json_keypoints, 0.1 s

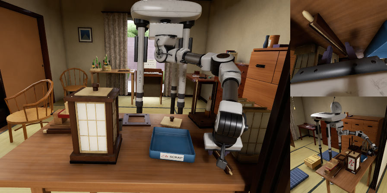R 710 166 21, -55 23 -80, -23 -97 -13, 41. Base. Camera 1226 -128 386, -96 1 -27, 1 100 3
{"arm": {"points": [775.7, 138.0, 117.2, 716.6, 195.7, 24.9, 702.7, 136.4, 17.1]}, "base": [0.0, 0.0, 0.000]}

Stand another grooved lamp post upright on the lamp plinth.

{"arm": {"points": [775.5, 138.0, 117.3, 712.0, 176.4, 22.3, 707.2, 155.7, 19.6]}}
